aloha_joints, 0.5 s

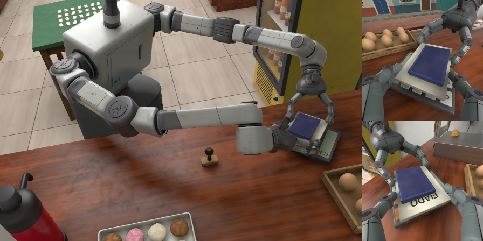R joints 104 14 -69 40 118 -58 34, 894 -42 63, 35 80 -49, 93 -35 8, 98, tips 0 -60 145, 12 49 147, -12 62 146. L joints 101 14 -61 41 109 -61 35, 895 50 60, 35 -80 -48, -93 -36 -7, 99, tips 0 61 145, 12 -49 147, -12 -61 146. Torso joints 149. Camera 1016 -754 791, -46 56 -69, 82 57 -8
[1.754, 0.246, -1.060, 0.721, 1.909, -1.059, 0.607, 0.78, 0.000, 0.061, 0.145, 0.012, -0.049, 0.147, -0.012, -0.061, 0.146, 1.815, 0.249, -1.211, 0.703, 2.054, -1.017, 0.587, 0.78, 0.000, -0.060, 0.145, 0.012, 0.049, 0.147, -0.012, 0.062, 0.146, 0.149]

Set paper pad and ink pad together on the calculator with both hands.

[1.773, 0.179, -1.038, 0.574, 1.909, -1.082, 0.531, 0.69, 0.000, 0.057, 0.146, 0.012, -0.055, 0.147, -0.012, -0.054, 0.147, 1.815, 0.186, -1.193, 0.593, 2.041, -1.022, 0.542, 0.68, 0.000, -0.055, 0.145, 0.012, 0.054, 0.147, -0.012, 0.053, 0.147, 0.151]
